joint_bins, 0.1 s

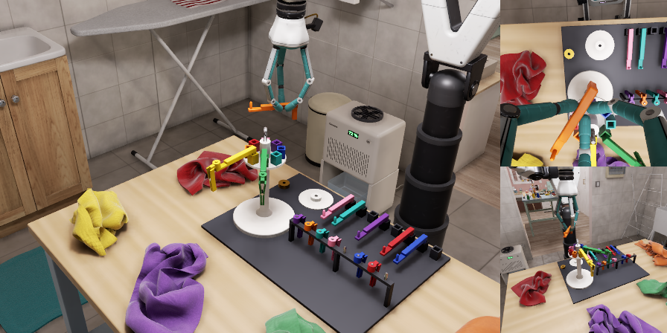R joints 113 47 -110 125 99 -81 20, 490 -169 284, 3 -3 -100, 59 80 -1, 11, tips 0 -15 199, 8 7 198, -8 7 197. Torso joints 487. Base. Camera 1308 514 803, -61 -58 -54, -69 72 0

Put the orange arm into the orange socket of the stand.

124 125 128 115 126 129 127 0 128 128 128 128 128 128 128 128 128 128 128 128 128
